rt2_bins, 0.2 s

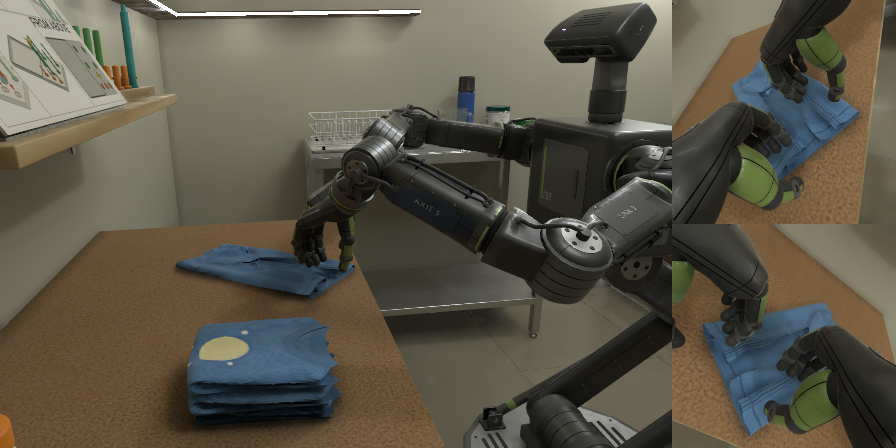R 582 28 860, 3 8 -100, 100 -2 3, 37, tips 15 21 124, 21 73 125, 4 73 125, -12 74 122, -27 75 109. L 589 127 863, -4 -10 -99, -64 76 -5, 37, tips 15 -21 124, 21 -73 125, 3 -73 125, -12 -73 122, -28 -75 110. Base. Camera 687 977 1187, -12 -95 -29, -99 13 -2

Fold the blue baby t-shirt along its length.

0 126 130 125 130 126 116 157 128 128 128 128 128 128 128 128 128 128 128 128 128 128 128 143 127 123 126 128 121 155 128 128 128 128 128 128 128 128 128 128 128 128 128 128 128 128 128 128
